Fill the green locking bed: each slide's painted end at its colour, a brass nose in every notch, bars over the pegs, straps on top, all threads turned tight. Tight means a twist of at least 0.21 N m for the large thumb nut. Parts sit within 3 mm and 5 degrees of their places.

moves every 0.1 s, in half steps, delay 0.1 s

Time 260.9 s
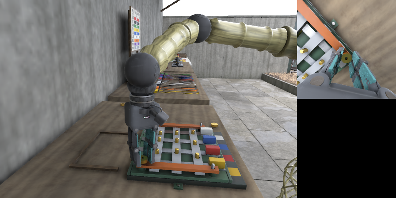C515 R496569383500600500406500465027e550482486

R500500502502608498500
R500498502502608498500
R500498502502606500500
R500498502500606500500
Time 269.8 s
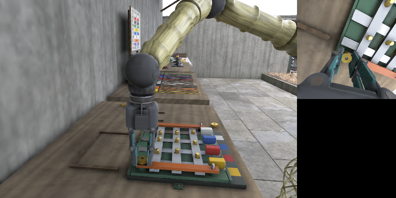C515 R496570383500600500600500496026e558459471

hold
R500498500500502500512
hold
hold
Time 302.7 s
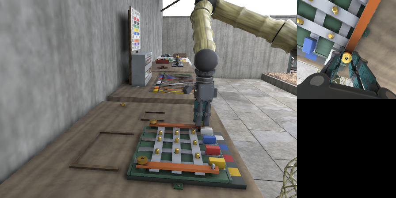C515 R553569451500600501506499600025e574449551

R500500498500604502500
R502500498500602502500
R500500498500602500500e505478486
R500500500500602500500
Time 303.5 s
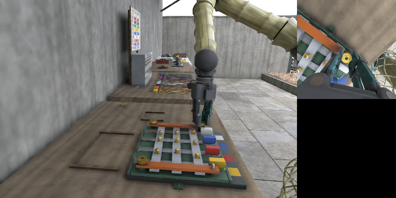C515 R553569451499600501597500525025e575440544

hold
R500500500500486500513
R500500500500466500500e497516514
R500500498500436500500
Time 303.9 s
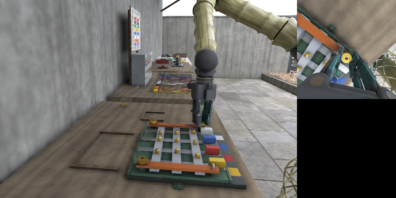C515 R553569451499600501595500531035e575440544

R500500498500412498500
R502500500500400498500
R502500500500396500500
R500498500500396500500
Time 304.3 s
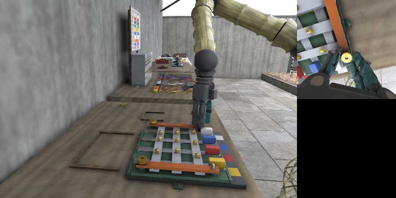C515 R553570451500600501555499583038e574445548

R500500500500398500500
R500500498500398500500e495526516
R500500500502398500500
R500500500500398498500
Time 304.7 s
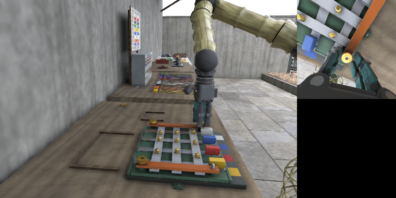C515 R553569451499600501472499596039e574450552

R502500500500396498500
R500500500500396500500
R500500498500398500500
R500500498500398500500e497520510
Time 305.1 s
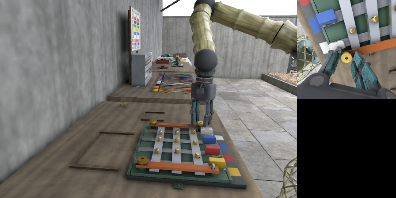C515 R553569451500600501417499556038e573453554

R500500500500398500500
R500500500500398500500
R502500500502398500500
R502500498502396500500e497518506
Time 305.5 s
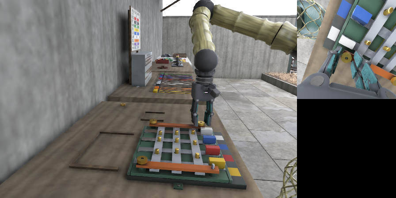C515 R553569451500600501401500483038e573457556

R500500498500396498500
R500500500500398498500
R500500500500398500500
R502498500500398500500
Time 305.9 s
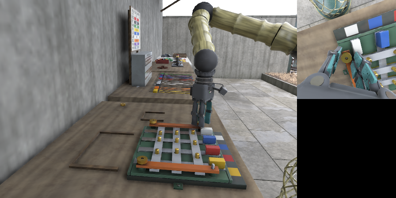C515 R553570451500600501442501419039e572460557

R500498500502398500500
R500500500502404500500e498512506
R500502498500440500500
R500500498500478500500
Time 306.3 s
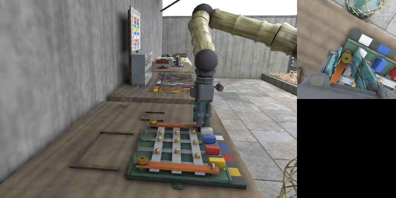C515 R553570451500600501510501400039e572462558

hold
hold
R500500500500512500462
R500500500500528500500
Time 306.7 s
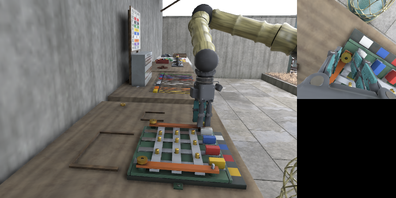C515 R553569451499600501513501401038e572463558

R500500500500560500500
R502500500500588500500
R502500500500600500500e502490498
R502500500500602500500
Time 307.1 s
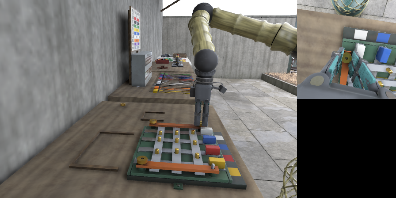C515 R553570451500600501463501407025e572461557

R502500500500604502500
R502500500500604502500e502490496
R502500500500602500500
R502500500498602500500
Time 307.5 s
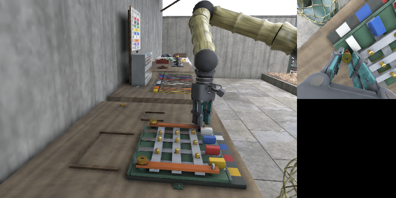C515 R553570451500600502408501460025e572458556

R502500500498604502500
R502500500500604502500
R502500500500602500500e501486492
R502500500500602500500
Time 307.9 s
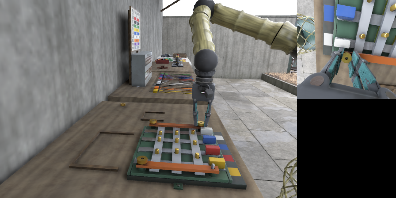C515 R553570451500600501407500536025e573455555

R502500500500604500500e501488492
R502500500500604500500
R502500498500604502500
R502500498500602502500
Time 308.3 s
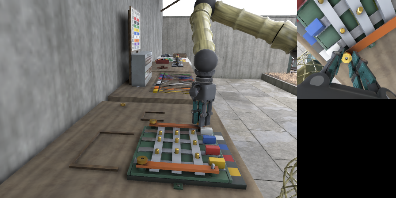C515 R553570451500600501468499595025e574451552

R502500498500602500500e501484490
R502500500500594500500
R502500500500574500500
R502500500500554500500
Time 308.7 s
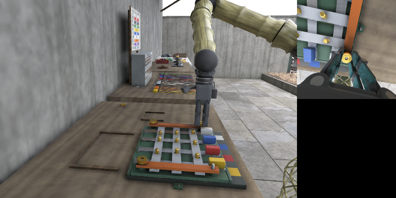C515 R553570451500600501529499596025e574448550

R500500498500540500500
R500498498500526500500
R500498498500514500500
hold
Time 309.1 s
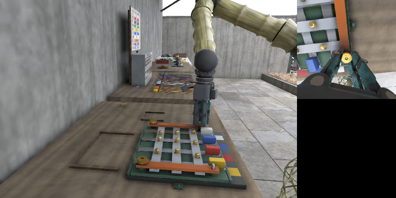C515 R553570451500600501551499586026e574446549

hold
R502498498500528500500
R502498498500548500500
R502498498500536500500
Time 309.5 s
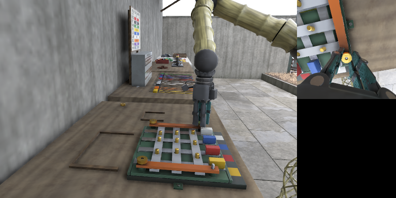C515 R553570451500600501565499576027e574445548

R500498500500516500500
hold
hold
hold
hold
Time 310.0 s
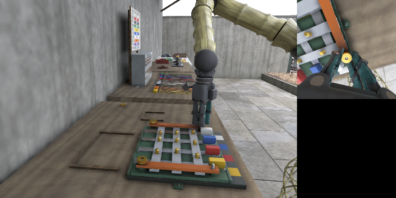C515 R553570451500600501569499572027e574444547

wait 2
R500498500500528500500e502496500
R500498500500550500500
R500498500500538502500
R500498500500518502500
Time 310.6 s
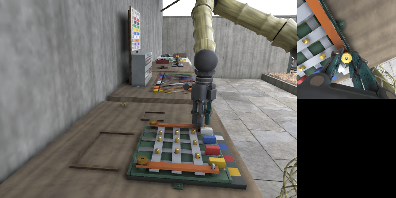C515 R553570451500600501582500558027e575444547

hold
R500498500500506500500
hold
hold
R502498500500526500500
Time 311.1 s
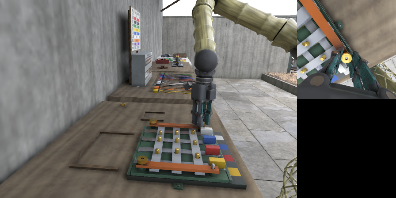C515 R553570451499600501584500554027e575443547

R502498500500548500500
R502498498500536500500e500496494
hold
R500498500500502500500
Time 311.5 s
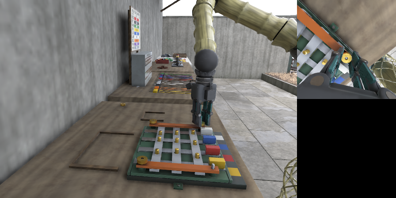C515 R553570451499600501594500534026e575442546

hold
R500498500500504500500
R500498500500526500500
R500498500500544500500
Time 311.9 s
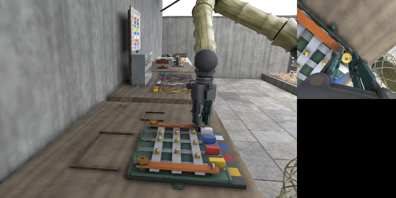C515 R553570451500600501595500532026e575442546

R500498500500534500500
hold
hold
R500498500502490500513
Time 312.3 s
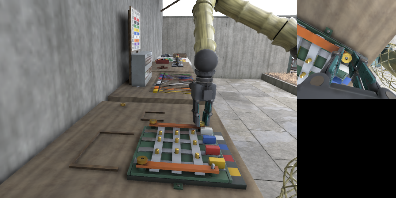C515 R553570451500600501599500512025e575440544

R500498500502472500500
R500500498500440500500
R500500500500412500500
R502500500500400500500
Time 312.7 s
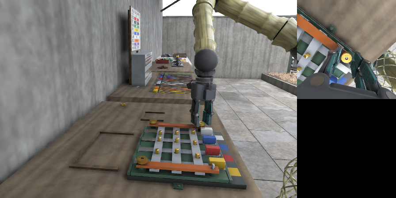C515 R553569451500600501594500535038e575441545

R502500500500398500500e496530522
R500500498500398500500
R500500500500400498500
R502500500500400498500
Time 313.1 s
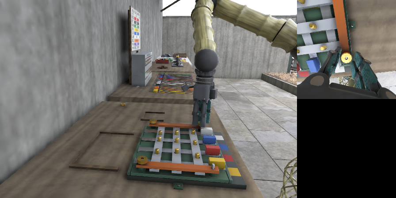C515 R553569451499600501544500590038e574447550

R500500500500402500500
R500500500500430500500
R500500498500470500500
hold
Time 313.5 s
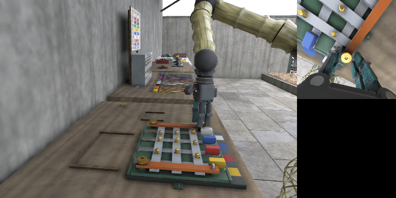C515 R553570452500600501479499598038e574450552

hold
hold
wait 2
R502500500
hold
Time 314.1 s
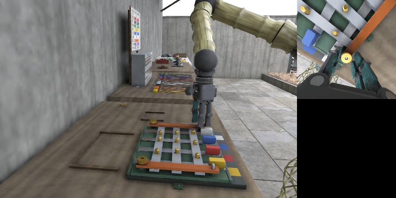C515 R553570451500600501476499597038e574450552

hold
R500500498500500500462
hold
R500500500
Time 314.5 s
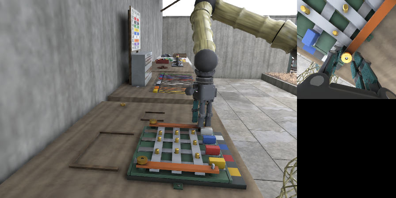C515 R553570451500600501476499597035e574450552

hold
hold
R500500500500518500500
R500500500500542500500e500496496
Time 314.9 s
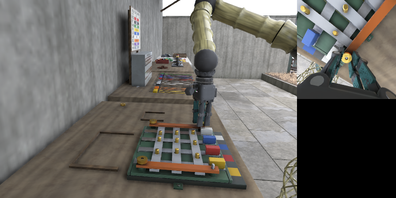C515 R553570451500600501478499598025e574450552

R500500500500538500500
R500500500500518500500
hold
hold
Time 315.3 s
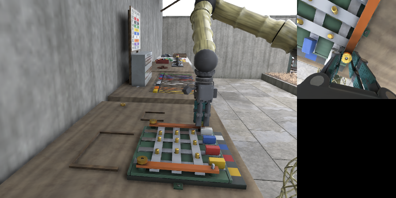C515 R553570451500600500498500600025e574450551

R500500500500526500500
R500500500500548500500
R500500500502538500500
hold
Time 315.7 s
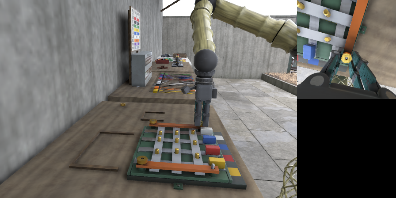C515 R553570451500600500517500599027e574449551

hold
R502500500500530502500
R502500500500550502500
R504500498500536500500
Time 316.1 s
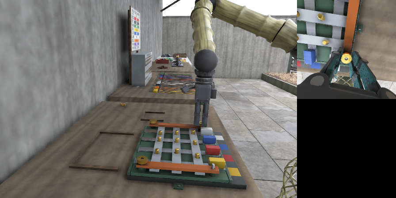C515 R553570452499600501532500595028e574448550

hold
R500500500500502500500
hold
hold
hold
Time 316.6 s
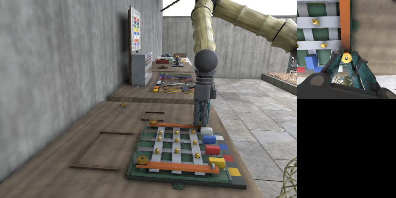C515 R553570451499600501542500591026e574446549

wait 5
R500500500500526500500e500502500
R500500500500546500500
R500498500500534500500
R500498500500514500500
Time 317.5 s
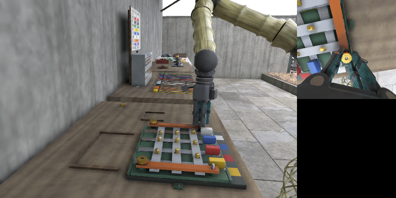C515 R553570451500600501559500580026e574446549

hold
hold
hold
R500498500500526500500
R500498500500546500500
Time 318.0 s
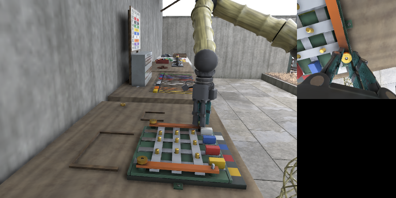C515 R553570451500600501562500579025e574446549

R500500500500536500500
hold
hold
R500500500502504500512
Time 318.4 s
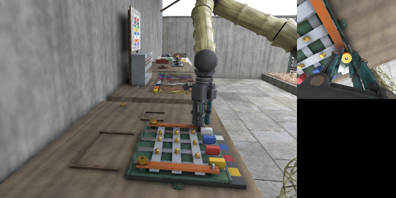C515 R553570451500600500577500564026e574444548

hold
hold
R500500498500500500500
R500496500
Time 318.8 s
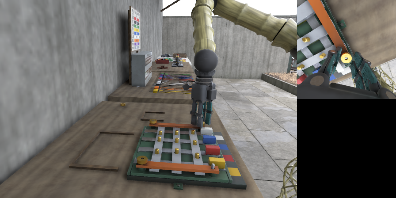C515 R553570451500600501578499563038e574444547

R500476500
R495456506
R471456535
R445468563
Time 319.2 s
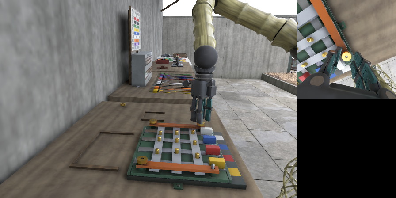C515 R552565452500600501578499563038e577442549

R428484582500496500500
R421496589500490500500e528532568
R421500589500484500500e523538562
R421500589500480500500e521534555
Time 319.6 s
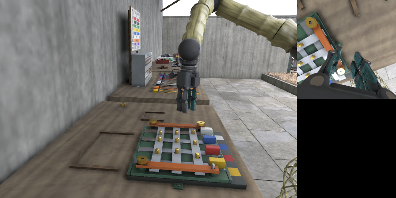C515 R538561468500600501576500566038e583445563

R421500589502478502500e520528547
R421502589502474502500
R421500589502472502500
R419498589500472502500
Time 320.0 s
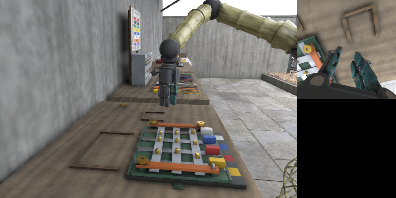C515 R521561488500600500563500577038e588453574

R421500589500472500500
R421500589502470500500
R421500587502470502500
R421500587500470502500
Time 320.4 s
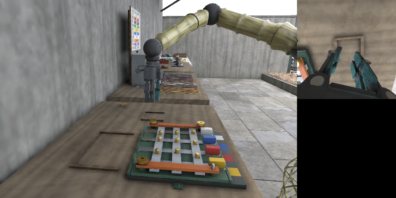C515 R504561508501600500545500589038e589459579

R421500589500472502500
R421500589502474502500
R419498587502476502500
R419498585502478502500
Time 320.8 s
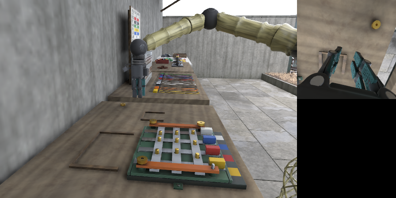C515 R484561530501600500523500597038e586466579

R421500585500484502500
R425508582500490502500
R441532563502494502500
R459554539
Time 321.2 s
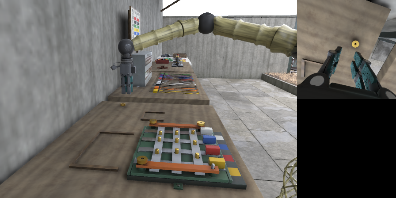C515 R469561547501600499513501599038e581472576

R479558518
R494548502
R502526496
hold
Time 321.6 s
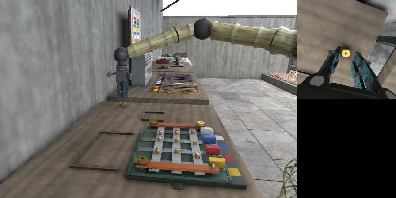C515 R464573553501600500512500599038e577479572

hold
hold
hold
hold
R500498496
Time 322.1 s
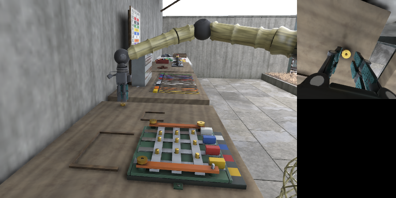C515 R464574553500600500512500599038e577479572

R500496496
hold
hold
hold
R502508498500500500504
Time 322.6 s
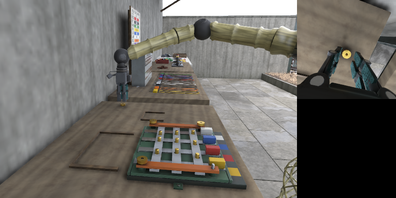C515 R464574553500600500512500599038e577479572

R502518498
R500524500
R500524500
R500520498
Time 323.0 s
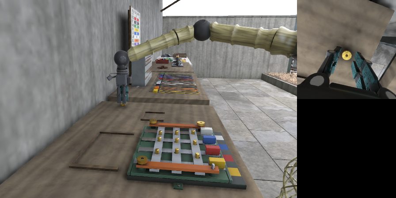C515 R464577553500600500512500599042e576481572

R500514498
R502508498
R502504500
hold
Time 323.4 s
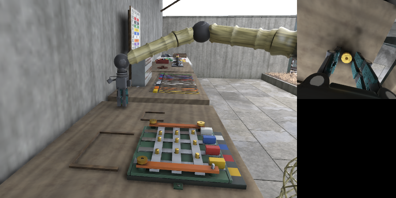C515 R464581553500600500512500599042e575483571

hold
hold
R502498498500500500460
R502498498500500500460
R500498498500500500460
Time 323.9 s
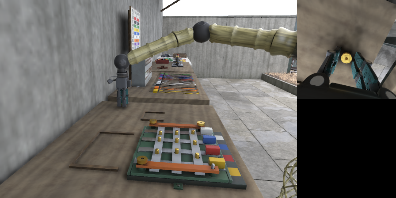C515 R464581553500600500512500599042e575483571

R500498498500500500474
hold
hold
R502486500
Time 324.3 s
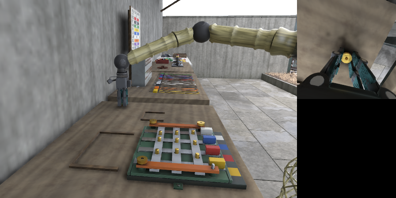C515 R464581553500600500512500599025e575483571

R502464498
R507436485500496500500
R515414465500486500500
R529422437500470500500
